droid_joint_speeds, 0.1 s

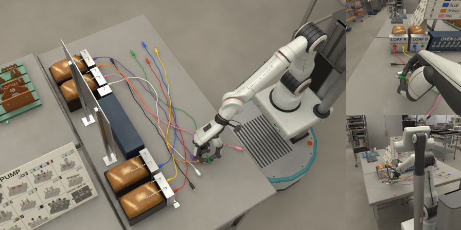R joints -4 6 117 28 21 2, 662 134 59, 11 51 -85, 94 -33 -8, 0, tips 25 52 154, 27 78 156, 9 63 90, -14 59 80, -31 59 73. Torso joints 351. Base. Camera 1184 589 1583, -29 -42 -86, -86 51 4

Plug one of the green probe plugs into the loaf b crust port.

[0.02, 0.04, -0.06, -0.95, -0.08, 1.55, 1.00, 0.001, 0.010, 0.000, 0.002, -0.010, 0.000, 0.000, 0.000, 0.000, 0.000, 0.000, 0.000, 0.000, 0.000, 0.000, 0.000, 0.000, 0.000, 0.00]
